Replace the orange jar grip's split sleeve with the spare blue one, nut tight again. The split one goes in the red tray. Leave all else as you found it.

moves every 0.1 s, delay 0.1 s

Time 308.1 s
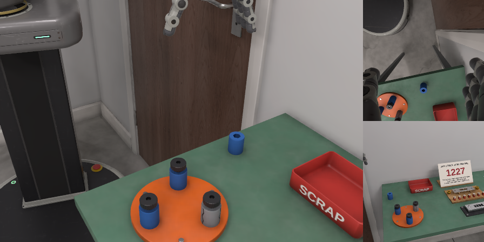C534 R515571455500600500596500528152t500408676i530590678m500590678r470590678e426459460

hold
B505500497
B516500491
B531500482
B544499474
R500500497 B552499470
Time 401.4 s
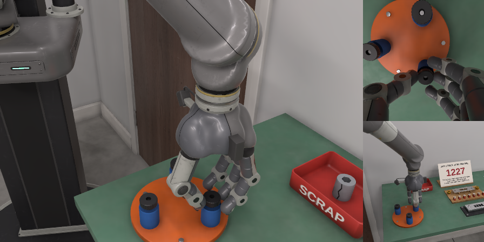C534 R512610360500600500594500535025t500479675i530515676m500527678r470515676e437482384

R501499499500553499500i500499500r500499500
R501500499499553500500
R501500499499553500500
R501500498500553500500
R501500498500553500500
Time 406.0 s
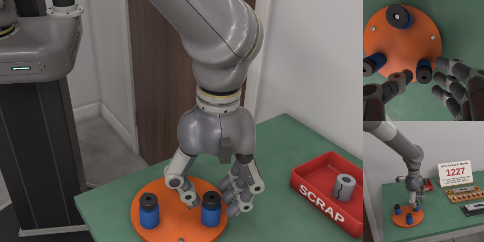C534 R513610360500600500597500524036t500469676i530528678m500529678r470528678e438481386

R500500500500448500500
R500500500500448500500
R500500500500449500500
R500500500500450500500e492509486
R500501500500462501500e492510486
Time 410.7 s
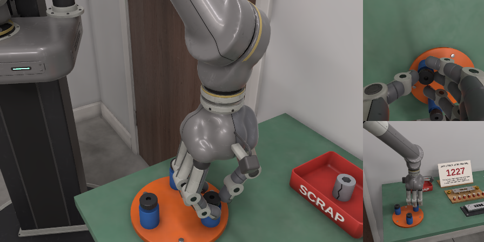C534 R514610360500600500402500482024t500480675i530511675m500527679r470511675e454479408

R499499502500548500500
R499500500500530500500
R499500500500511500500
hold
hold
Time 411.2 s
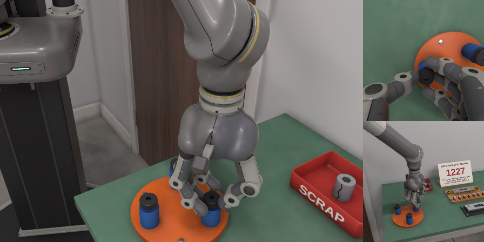C534 R514610360500600500408500538024t500481674i530511675m500527679r470510675e458480414

R500499502t500511496m500484495
Rt500504499m500494499
R500498502t500499500i500501500m500501500r500501500
R500495502t500498500i500502500m500502500r500502500
R499487501t500497499i500504500m500503499r500504500
R497477501t500496499i500505500m500504499r500505500
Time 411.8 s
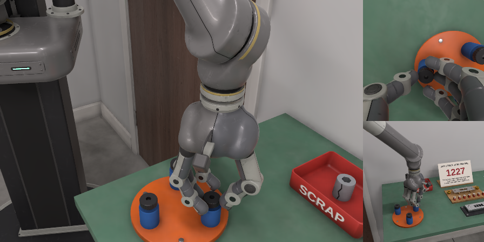C534 R514609360500600500407500538028t500479675i530512675m500529680r470511675e458479415

R494466503t500487501i500517502m500509499r500518502e483482505
R490459506t500479501i500525503m500516499r500524503
R482460511t500473501i500531502m500521499r500527503
R478467516t500475500i500527501m500520499r500528501
R481476514t500483500i500518500m500511499
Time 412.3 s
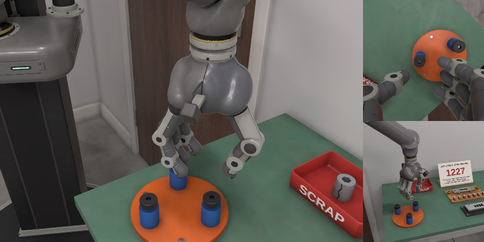C534 R509591363501600500407501538063t500459676i530537678m500546678r470536678e447468420

R486485509i500509500m500503500
R493493504
hold
hold
hold
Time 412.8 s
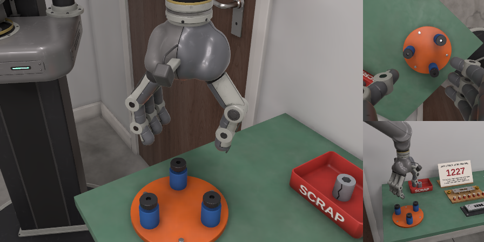C534 R502583367501600500407501538089t500443676i530555678m500556678r470555678e439462424

hold
hold
hold
hold
hold
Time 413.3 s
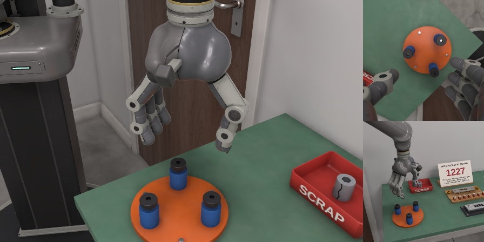C534 R503583367500600500407500538089t500443676i530555678m500555678r470555678e440463424

hold
hold
hold
hold
hold
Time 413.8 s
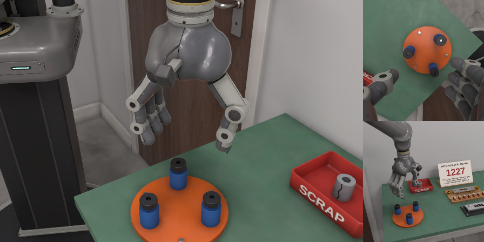C534 R503583367500600500407500538089t500443676i530555678m500555678r470555678e440463424

done
